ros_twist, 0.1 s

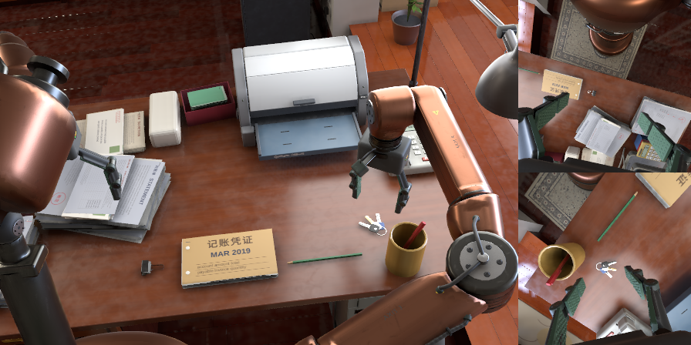R 612 -532 868, 2 -2 -100, 57 82 0, 88. L 495 58 1100, 0 0 -100, 0 100 0, 138. Camera -160 -258 1810, 69 -1 -73, -9 -99 -7

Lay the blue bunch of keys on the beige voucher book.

right_twist: {linear: {x: 0.010, y: 0.008, z: -0.124}, angular: {x: 0.00, y: 0.00, z: 0.00}}
right_gripper: {position: 0.088}
left_twist: {linear: {x: 0.000, y: 0.000, z: 0.000}, angular: {x: 0.00, y: 0.00, z: 0.00}}
left_gripper: {position: 0.138}
